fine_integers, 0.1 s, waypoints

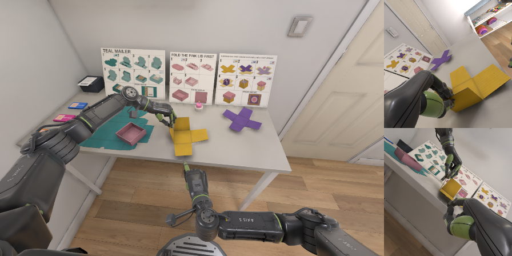R 375 45 782, 52 16 -84, 81 23 54, 0, tips 33 78 94, 28 109 121, 6 40 64, -10 37 59, -22 37 54. L 586 165 879, 1 -25 -97, -28 93 -24, 0, tips 14 -41 124, 23 -50 126, 5 -52 125, -10 -42 56, -22 -42 51. Base. Head 6 46. Camera 104 9 1372, 69 7 -72, 10 -99 0
37547,4461,78196,16482,21803,6502,0,3307,7762,9407,2850,10949,12145,573,4044,6379,-1011,3729,5857,-2202,3748,5434,58633,16531,87923,4397,-30631,3883,0,1423,-4121,12377,2342,-5041,12566,501,-5226,12462,-1004,-4249,5610,-2190,-4205,5087,0,0,0,1029,8027

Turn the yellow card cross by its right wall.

37468,4576,78197,16459,21805,6518,0,3329,7832,9473,2847,10933,12144,573,4047,6371,-1015,3739,5934,-2189,3746,5471,59182,16779,87879,4439,-29812,3886,89,1980,-7463,10545,1882,-3320,11780,484,-3686,11537,-1016,-4269,5597,-2136,-4164,5113,-3,43,1,931,8045
